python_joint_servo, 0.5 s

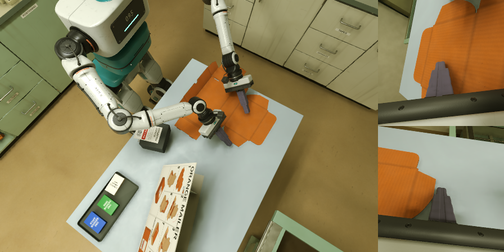R joints 72 27 -87 76 -148 60 72, 706 -174 20, 71 -9 -70, -13 -99 0, 0. L joints 89 15 -123 64 -124 13 3, 718 22 19, 66 -43 -61, -74 -24 -63, 0. Torso joints 316. Base. Camera 681 -493 955, -18 31 -93, 88 47 -1
right.servo_j([1.255, 0.470, -1.526, 1.325, -2.578, 1.055, 1.263])
right.gripper.move(0.000)
left.servo_j([1.546, 0.266, -2.143, 1.122, -2.171, 0.221, 0.054])
left.gripper.move(0.000)
torso.move(0.316)
base.move(0.000, 0.000, 0.000)

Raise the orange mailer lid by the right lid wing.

right.servo_j([1.261, 0.429, -1.520, 1.286, -2.568, 1.062, 1.253])
left.servo_j([1.531, 0.223, -2.201, 1.065, -2.095, 0.190, 0.025])
torso.move(0.315)
